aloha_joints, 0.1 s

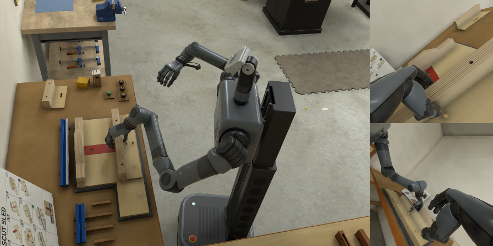R joints -37 47 46 126 134 -68 -63, 372 -347 210, 39 55 -74, 42 61 67, 46, tips 16 15 123, 26 77 124, 6 78 124, -15 78 121. L joints 45 14 -57 93 9 -94 80, 583 -46 74, 1 -2 -100, -97 -23 -1, 44, tips 17 -14 124, 26 -75 125, 6 -75 125, -15 -75 121. Torso joints 652. Base. Camera 315 1115 1454, -3 -69 -72, -100 -4 8
[0.786, 0.249, -0.988, 1.622, 0.157, -1.643, 1.391, 0.46, 0.017, -0.014, 0.124, 0.026, -0.075, 0.125, 0.006, -0.075, 0.125, -0.015, -0.075, 0.121, -0.639, 0.816, 0.795, 2.204, 2.340, -1.192, -1.100, 0.48, 0.016, 0.015, 0.123, 0.026, 0.077, 0.124, 0.006, 0.078, 0.124, -0.015, 0.078, 0.121, 0.652, 0.000, 0.000, 0.000]

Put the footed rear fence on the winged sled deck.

[0.792, 0.248, -0.981, 1.628, 0.162, -1.654, 1.385, 0.44, 0.017, -0.017, 0.124, 0.026, -0.076, 0.125, 0.006, -0.076, 0.125, -0.015, -0.075, 0.121, -0.640, 0.816, 0.795, 2.204, 2.340, -1.192, -1.100, 0.48, 0.016, 0.015, 0.124, 0.027, 0.077, 0.124, 0.006, 0.077, 0.124, -0.016, 0.078, 0.121, 0.652, 0.000, 0.000, -0.001]
